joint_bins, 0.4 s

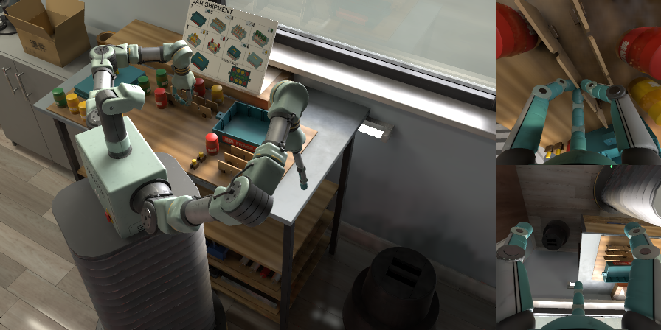R joints -23 132 55 96 -97 134 81, 377 -318 1275, 0 0 -100, 0 100 0, 142, tips 0 -82 147, 71 41 147, -71 41 147. L joints 93 73 -95 98 -123 105 18, 442 468 935, 0 0 -100, 89 45 0, 7, tips 0 13 147, 11 -7 147, -7 -5 147. Torso joints 357. Base. Camera -235 -1147 2340, 36 60 -72, 85 -53 -2

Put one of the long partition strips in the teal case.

128 128 128 128 128 128 128 255 128 128 128 128 128 128 128 128 128 152 117 131 125 122 163 120 58 128 106 113 102 143 105 153 143 105 128 128 128 128
